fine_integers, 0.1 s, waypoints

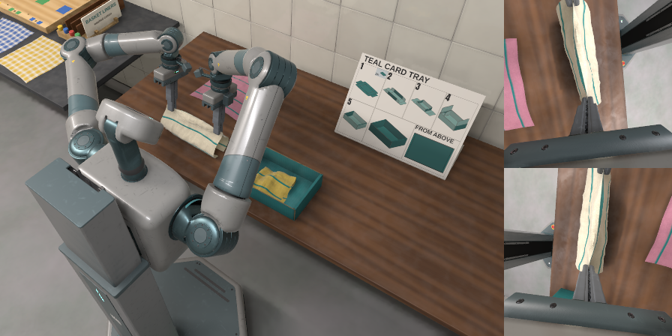R 461 98 102, -23 -1 -97, 97 5 -23, 2. L 451 314 102, -23 -1 -97, -97 -5 23, 2. Base. Camera -333 -737 1257, 48 42 -77, 62 -78 -4
46059,9849,10172,-20514,-21519,2478,200,45058,31394,10170,21498,-20430,-2326,198,0,0,0

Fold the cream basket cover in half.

48882,10013,7883,-19705,-20673,4015,145,47851,31491,7834,20621,-19570,-3830,59,-3,-72,5
